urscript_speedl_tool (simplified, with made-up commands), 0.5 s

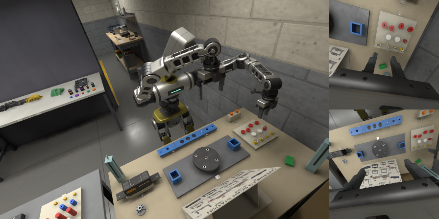R 155 415 615, 0 100 0, 90 0 44, 110. L 484 672 689, 0 100 1, 90 0 43, 38. Base. Camera 1685, -10 61 78, 99 16 0

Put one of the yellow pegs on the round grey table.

right: speedl(in_tool([0.000, 0.000, 0.000, 0.00, 0.00, 0.00]), a=5)
right: rq_move(0)
left: speedl(in_tool([-0.041, -0.041, 0.239, 0.00, 0.00, 0.00]), a=5)
left: rq_move(167)
set_base([0.000, 0.000, 0.000])
